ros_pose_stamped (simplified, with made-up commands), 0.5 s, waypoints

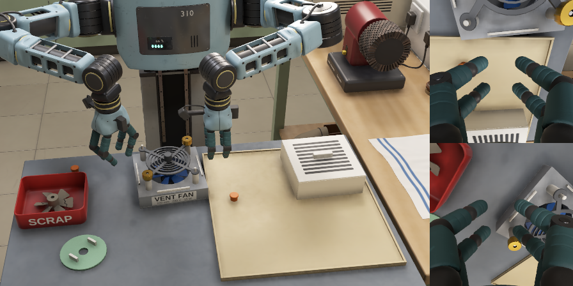R 444 -172 124, -1 3 -100, -64 77 3, 30, tips 18 -23 131, 19 23 131, -19 23 131, -19 -22 131. L 442 74 113, -4 0 -100, -100 1 4, 30, tips 19 23 131, 19 -23 131, -19 -22 130, -19 22 131. Base. Camera 1542 -82 977, -79 11 -61, 13 99 0
right_pose: {position: {x: 0.4441, y: -0.1718, z: 0.1236}, orientation: {x: -0.342, y: 0.940, z: 0.016, w: 0.000}}
right_gripper: {position: 0.0300}
right_thumb: {thumb_x: 0.0183, thumb_y: -0.0234, thumb_z: 0.1311}
right_index: {index_x: 0.0186, index_y: 0.0228, index_z: 0.1312}
right_middle: {middle_x: -0.0186, middle_y: 0.0226, middle_z: 0.1311}
right_ring: {ring_x: -0.0186, ring_y: -0.0220, ring_z: 0.1307}
left_pose: {position: {x: 0.4418, y: 0.0738, z: 0.1132}, orientation: {x: 0.702, y: -0.712, z: -0.017, w: 0.014}}
left_gripper: {position: 0.0301}
left_thumb: {thumb_x: 0.0191, thumb_y: 0.0233, thumb_z: 0.1307}
left_index: {index_x: 0.0186, index_y: -0.0230, index_z: 0.1311}
left_middle: {middle_x: -0.0186, middle_y: -0.0223, middle_z: 0.1305}
left_ring: {ring_x: -0.0186, ring_y: 0.0222, ring_z: 0.1307}
base: {forward: 0.0000, left: 0.0000, turn_left: 0.000}

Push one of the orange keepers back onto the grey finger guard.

right_pose: {position: {x: 0.3690, y: -0.2464, z: 0.1140}, orientation: {x: -0.779, y: 0.626, z: 0.035, w: 0.008}}
right_gripper: {position: 0.0303}
right_thumb: {thumb_x: 0.0183, thumb_y: -0.0226, thumb_z: 0.1311}
right_index: {index_x: 0.0186, index_y: 0.0223, index_z: 0.1312}
right_middle: {middle_x: -0.0186, middle_y: 0.0227, middle_z: 0.1310}
right_ring: {ring_x: -0.0186, ring_y: -0.0230, ring_z: 0.1307}
left_pose: {position: {x: 0.4955, y: 0.1085, z: 0.0887}, orientation: {x: 0.970, y: -0.240, z: -0.040, w: -0.001}}
left_gripper: {position: 0.0303}
left_thumb: {thumb_x: 0.0191, thumb_y: 0.0234, thumb_z: 0.1306}
left_index: {index_x: 0.0186, index_y: -0.0225, index_z: 0.1312}
left_middle: {middle_x: -0.0186, middle_y: -0.0224, middle_z: 0.1304}
left_ring: {ring_x: -0.0186, ring_y: 0.0232, ring_z: 0.1310}
base: {forward: 0.0003, left: 0.0001, turn_left: -0.001}
